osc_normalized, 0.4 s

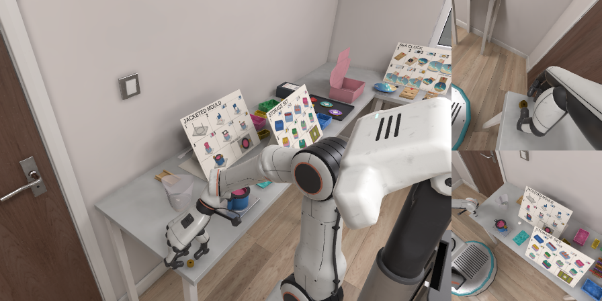R 441 39 17, 0 0 -100, 36 93 0, 19, tips 24 38 155, 24 96 156, 9 62 105, -14 57 93, -31 55 85. Base. Camera -31 475 879, 50 -66 -56, -80 -61 1

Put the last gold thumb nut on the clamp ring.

[-0.004, -0.004, -0.058, 0.000, 0.001, 0.013, 0.72, 0.000, 0.000, 0.000, 0.000, 0.000, 0.000, 0.000, 0.000, 0.000, 0.000, 0.000, 0.000, 0.000, 0.000, 0.000, 0.000, 0.000, 0.000]
